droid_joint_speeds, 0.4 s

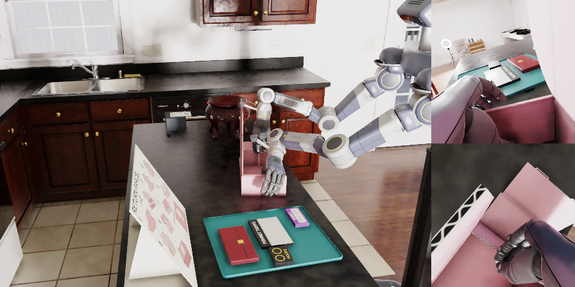R joints 10 52 -20 59 30 -102 97, 610 -124 82, 2 77 -63, 13 -63 -77, 0, tips 11 41 124, 21 50 123, 4 51 125, -12 47 120, -26 51 109. L joints -9 58 -67 40 0 -115 148, 589 151 40, 37 41 -83, 23 -91 -35, 65, tips 13 -6 124, 21 -84 126, 4 -86 125, -13 -83 122, -28 -85 109. Torso joints 675. Base. Camera 615 1472 750, 10 -92 -37, -99 -10 -2

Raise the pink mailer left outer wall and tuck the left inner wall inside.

[-0.04, 0.16, 0.03, -0.13, 0.02, -0.04, 0.00, 1.00, 0.000, 0.000, 0.000, -0.001, -0.002, 0.001, 0.000, 0.000, 0.000, 0.000, 0.000, 0.000, 0.000, 0.000, 0.000, -0.01, -0.01, 0.01, -0.03, 0.00, 0.02, 0.01, 0.40, 0.000, 0.025, 0.001, 0.000, -0.006, 0.000, 0.000, 0.001, 0.002, 0.000, -0.006, 0.000, -0.001, -0.005, 0.000, 0.000, 0.000, 0.000, 0.000]
